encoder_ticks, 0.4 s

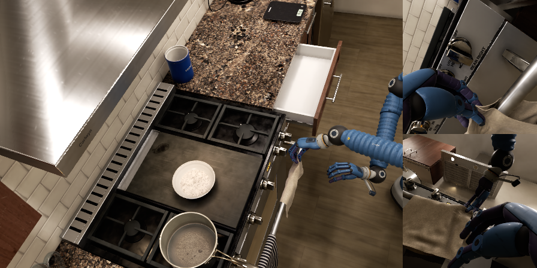R joints 21 22 -56 78 88 76 -57, 754 -164 626, 94 -26 -22, 18 -17 97, 37, tips 15 15 144, 23 67 142, 6 67 142, -11 68 137. L joints 84 2 -105 67 36 -38 51, 895 -239 803, 37 4 -93, -69 68 -25, 0, tips 14 -37 144, 24 -51 142, 6 -52 143, -10 -45 138. Torso joints 368. Camera 1418 565 2310, -9 -61 -79, -92 36 -17
2289,2296,1407,2938,3049,2908,1405,37,15,15,144,23,67,142,6,67,142,-11,68,137,3009,2076,849,2813,2453,1611,2624,0,14,-37,144,24,-51,142,6,-52,143,-10,-45,138,368

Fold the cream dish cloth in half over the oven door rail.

2283,2299,1408,2948,3047,2911,1401,37,15,15,144,23,67,142,6,67,142,-11,68,137,3018,2082,853,2824,2464,1604,2617,0,16,-55,142,21,-41,138,6,-45,139,-10,-45,138,368
